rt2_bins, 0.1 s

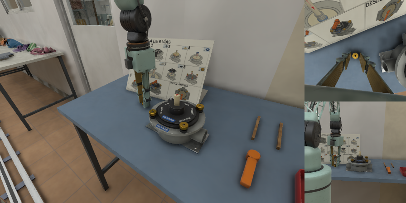R 706 -72 32, 0 0 -100, -38 -93 0, 39. Base. Camera 276 -490 406, 64 55 -54, 62 -78 -6

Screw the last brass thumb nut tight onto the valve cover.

0 128 128 128 128 128 128 238 128 128 128
